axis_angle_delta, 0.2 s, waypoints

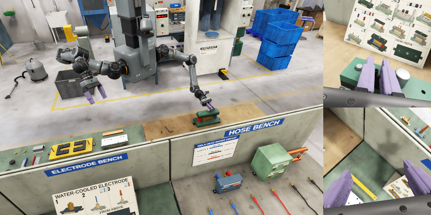R 301 -521 1444, 59 -1 -81, 34 -90 26, 94. L 554 373 994, 95 -24 -21, -25 -97 0, 15. Base. Camera 1206 -856 2072, -58 53 -62, 69 72 -3

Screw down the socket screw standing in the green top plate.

right position: 0.0 0.0 0.0
left position: 0.2 -0.1 1.2; rotation: 0.25 0.97 -0.01 28.9
